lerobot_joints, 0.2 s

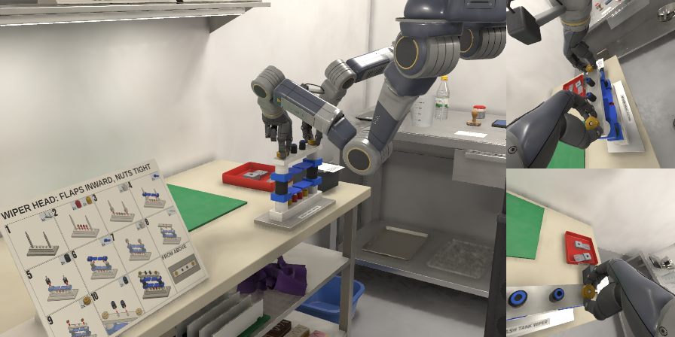R joints 32 79 -102 98 40 -88 105, 520 -149 1088, 1 0 -100, 84 -54 0, 21, tips 10 29 123, 24 64 125, 7 66 125, -9 41 57, -22 42 51. L joints -28 39 28 81 17 -101 -63, 520 30 1087, 0 0 -100, -32 95 0, 18, tips 22 -31 124, 24 -63 125, 5 -65 125, -10 -41 58, -21 -40 52. Torso joints 779. Base. Camera -304 1421 1509, 53 -80 -28, -83 -55 0
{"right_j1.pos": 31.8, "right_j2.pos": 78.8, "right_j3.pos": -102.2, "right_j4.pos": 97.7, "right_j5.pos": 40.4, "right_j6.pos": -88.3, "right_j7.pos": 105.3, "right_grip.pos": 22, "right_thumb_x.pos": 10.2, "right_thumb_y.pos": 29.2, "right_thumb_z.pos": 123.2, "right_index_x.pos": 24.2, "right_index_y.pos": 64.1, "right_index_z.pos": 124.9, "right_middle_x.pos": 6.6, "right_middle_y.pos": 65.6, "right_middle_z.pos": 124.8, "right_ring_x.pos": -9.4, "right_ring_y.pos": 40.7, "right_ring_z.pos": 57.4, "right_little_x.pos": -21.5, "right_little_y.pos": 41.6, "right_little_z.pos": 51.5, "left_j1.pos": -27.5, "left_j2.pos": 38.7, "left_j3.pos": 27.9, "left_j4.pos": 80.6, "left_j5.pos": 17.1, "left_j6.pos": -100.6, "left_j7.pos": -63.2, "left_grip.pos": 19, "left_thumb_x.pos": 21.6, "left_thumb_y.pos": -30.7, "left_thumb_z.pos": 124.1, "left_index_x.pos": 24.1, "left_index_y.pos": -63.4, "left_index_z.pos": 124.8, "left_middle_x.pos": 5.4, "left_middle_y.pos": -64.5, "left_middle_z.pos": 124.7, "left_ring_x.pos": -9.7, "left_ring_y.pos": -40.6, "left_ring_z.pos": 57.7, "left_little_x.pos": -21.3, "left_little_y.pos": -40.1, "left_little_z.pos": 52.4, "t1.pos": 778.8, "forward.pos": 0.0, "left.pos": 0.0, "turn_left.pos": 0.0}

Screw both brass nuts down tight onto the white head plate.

{"right_j1.pos": 30.7, "right_j2.pos": 78.2, "right_j3.pos": -101.4, "right_j4.pos": 96.8, "right_j5.pos": 40.8, "right_j6.pos": -91.1, "right_j7.pos": 107.9, "right_grip.pos": 6, "right_thumb_x.pos": 21.1, "right_thumb_y.pos": 55.1, "right_thumb_z.pos": 114.1, "right_index_x.pos": 21.6, "right_index_y.pos": 51.6, "right_index_z.pos": 120.9, "right_middle_x.pos": 5.6, "right_middle_y.pos": 51.6, "right_middle_z.pos": 118.9, "right_ring_x.pos": -9.9, "right_ring_y.pos": 41.2, "right_ring_z.pos": 57.1, "right_little_x.pos": -21.3, "right_little_y.pos": 41.6, "right_little_z.pos": 51.3, "left_j1.pos": -26.5, "left_j2.pos": 39.4, "left_j3.pos": 27.5, "left_j4.pos": 79.1, "left_j5.pos": 18.4, "left_j6.pos": -101.6, "left_j7.pos": -66.1, "left_grip.pos": 3, "left_thumb_x.pos": 14.5, "left_thumb_y.pos": -57.6, "left_thumb_z.pos": 113.1, "left_index_x.pos": 22.0, "left_index_y.pos": -51.2, "left_index_z.pos": 120.9, "left_middle_x.pos": 5.8, "left_middle_y.pos": -52.7, "left_middle_z.pos": 119.9, "left_ring_x.pos": -9.7, "left_ring_y.pos": -41.5, "left_ring_z.pos": 56.4, "left_little_x.pos": -20.9, "left_little_y.pos": -40.1, "left_little_z.pos": 52.4, "t1.pos": 778.9, "forward.pos": 0.2, "left.pos": 0.1, "turn_left.pos": 0.0}
